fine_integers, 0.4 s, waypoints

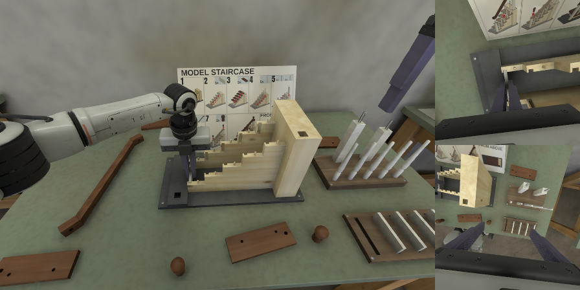R 429 -400 1062, 0 0 -100, 0 -100 0, 128. L 557 44 759, 1 0 -100, -3 -100 0, 7. Base. Head -5 42. Camera 153 -7 1236, 74 -6 -67, -8 -100 0
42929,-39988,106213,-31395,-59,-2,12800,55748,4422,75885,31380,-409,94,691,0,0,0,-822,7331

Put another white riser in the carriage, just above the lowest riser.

42730,-39971,105613,-31419,-58,26,12800,55748,4422,76285,31394,-268,-7,2191,-1,1,-2,-783,7331
